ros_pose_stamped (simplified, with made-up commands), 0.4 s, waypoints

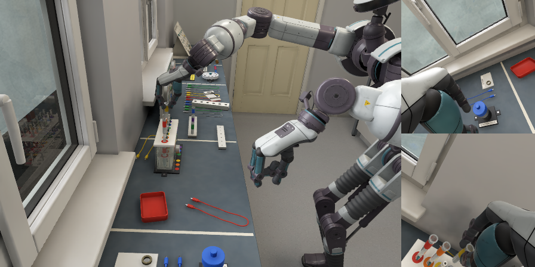R 882 131 274, 10 -7 -99, 99 3 10, 2, tips 22 46 153, 34 70 155, 9 66 154. L 525 626 307, 0 1 -100, -93 -38 0, 15, tips 22 -34 153, 23 -83 155, 9 -54 93. Base. Camera 643 1279 777, 8 -88 -48, -99 -11 4
right_pose: {position: {x: 0.8822, y: 0.1308, z: 0.2744}, orientation: {x: 0.695, y: 0.716, z: 0.010, w: 0.059}}
right_gripper: {position: 0.0021}
right_thumb: {thumb_x: 0.0218, thumb_y: 0.0455, thumb_z: 0.1529}
right_index: {index_x: 0.0342, index_y: 0.0705, index_z: 0.1546}
right_middle: {middle_x: 0.0085, middle_y: 0.0657, middle_z: 0.1543}
left_pose: {position: {x: 0.5247, y: 0.6265, z: 0.3074}, orientation: {x: -0.830, y: 0.558, z: 0.001, w: 0.003}}
left_gripper: {position: 0.0145}
left_thumb: {thumb_x: 0.0215, thumb_y: -0.0337, thumb_z: 0.1531}
left_index: {index_x: 0.0230, index_y: -0.0829, index_z: 0.1551}
left_middle: {middle_x: 0.0086, middle_y: -0.0543, middle_z: 0.0928}
base: {forward: 0.0000, left: 0.0000, turn_left: 0.000}

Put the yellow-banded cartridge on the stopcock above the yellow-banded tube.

right_pose: {position: {x: 0.8842, y: 0.1391, z: 0.2595}, orientation: {x: 0.695, y: 0.717, z: 0.013, w: 0.060}}
right_gripper: {position: 0.0000}
right_thumb: {thumb_x: 0.0228, thumb_y: 0.0530, thumb_z: 0.1509}
right_index: {index_x: 0.0322, index_y: 0.0655, index_z: 0.1526}
right_middle: {middle_x: 0.0086, middle_y: 0.0634, middle_z: 0.1528}
left_pose: {position: {x: 0.5248, y: 0.6258, z: 0.3075}, orientation: {x: -0.830, y: 0.558, z: 0.001, w: 0.003}}
left_gripper: {position: 0.0144}
left_thumb: {thumb_x: 0.0212, thumb_y: -0.0333, thumb_z: 0.1531}
left_index: {index_x: 0.0231, index_y: -0.0830, index_z: 0.1550}
left_middle: {middle_x: 0.0086, middle_y: -0.0542, middle_z: 0.0928}
base: {forward: 0.0001, left: 0.0000, turn_left: 0.000}
